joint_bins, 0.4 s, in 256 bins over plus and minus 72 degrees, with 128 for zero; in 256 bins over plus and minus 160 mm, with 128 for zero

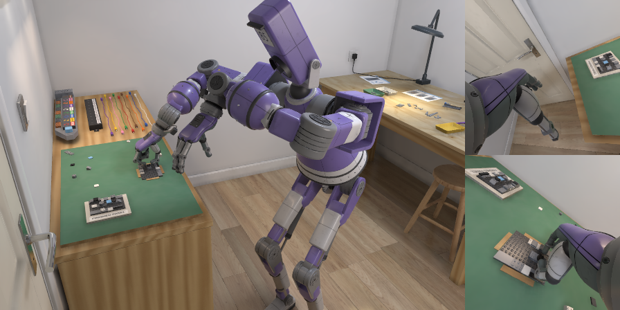R joints 86 98 -75 116 51 -47 62, 436 -469 27, 0 0 -100, 92 -39 0, 7, tips 18 30 106, 18 61 107, 6 44 67, -10 41 60. L joints 132 16 -78 99 66 -98 79, 532 -39 250, 0 0 -100, -100 0 0, 96, tips 15 12 123, 21 -106 124, 4 -106 125, -13 -107 122. Torso joints 364. Base. Camera 1119 753 766, -61 -65 -46, -73 68 0

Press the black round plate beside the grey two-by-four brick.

128 128 128 128 129 128 127 7 128 132 128 128 126 129 128 128 134 128 127 132 128 128 128 128 128 128 128 255 128 128 128 128 128 128 128 128 128 128 128 128 128 128 128 128
